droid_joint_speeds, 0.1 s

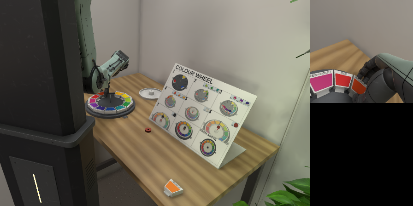R joints -2 2 89 36 -71 -64, 522 144 40, 3 6 -100, 50 86 7, 35, tips 19 28 148, 32 84 150, 8 82 149, -14 52 67. Torso joints 843. Base. Camera -547 -395 615, 86 19 -47, 24 -97 5

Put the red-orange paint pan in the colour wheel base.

[-0.12, 0.13, -0.09, -0.24, -0.13, 0.23, 0.83, 0.000, 0.000, 0.000, 0.000, 0.000, 0.000, 0.000, 0.000, 0.000, 0.000, 0.000, 0.000, 0.000, 0.000, 0.000, 0.00]
